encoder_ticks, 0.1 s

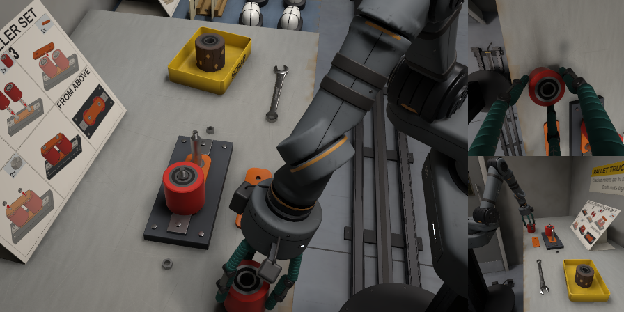R joints 31 -87 24 118 -23 28 113, 446 223 51, 23 14 -96, 75 61 27, 76. Torso joints 723. Base. Camera 408 599 757, 11 -67 -73, -99 -17 1
2403,1063,2323,3392,1782,2367,3338,76,723,0,0,2048

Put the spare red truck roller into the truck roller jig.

2398,1070,2303,3388,1786,2393,3324,62,723,0,0,2048
